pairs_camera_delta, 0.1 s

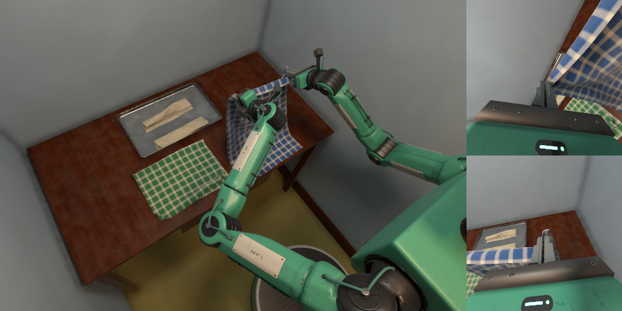R 222 -324 1141, -53 -37 76, 82 -46 34, 3. L 8 -207 1044, -53 -43 73, 39 64 66, 2. Base. Camera 1996, 9 -49 -87

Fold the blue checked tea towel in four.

R: position x=-10 y=-5 z=+17 rotation rx=-0.9 ry=+0.5 rz=-0.4 grip=-3 | L: position x=-10 y=-5 z=+17 rotation rx=-0.9 ry=+0.5 rz=-0.4 grip=-2
